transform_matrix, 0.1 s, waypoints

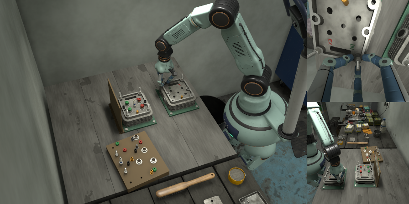R 297 -296 94, -1 1 -100, 96 -28 -1, 26, tips 0 -21 147, 18 10 146, -18 10 147. Base. Camera 791 885 1287, -24 -64 -73, -94 34 1
matrix: 0.283 0.959 -0.007 0.297 0.959 -0.282 0.008 -0.296 0.006 -0.009 -1.000 0.094; gripper: 0.026; thumb: 0.000 -0.021 0.147; index: 0.018 0.010 0.146; middle: -0.018 0.010 0.147
base: 0.000 0.000 0.000

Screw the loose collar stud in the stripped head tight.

matrix: 0.037 0.999 -0.008 0.298 0.999 -0.037 0.006 -0.296 0.005 -0.009 -1.000 0.095; gripper: 0.025
